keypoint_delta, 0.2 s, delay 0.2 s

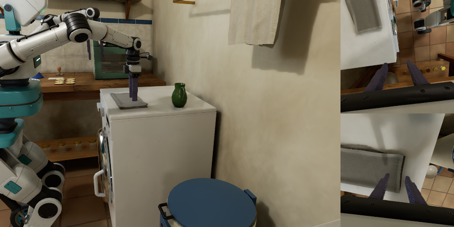R -177 312 1213, -2 100 5, 37 6 -93, 50. L -456 161 1573, 0 100 0, -94 0 -33, 60. Camera 1220, 1 31 95, 100 -3 0

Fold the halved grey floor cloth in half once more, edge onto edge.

R500501500501500501499500500 L498498501499500500499500500
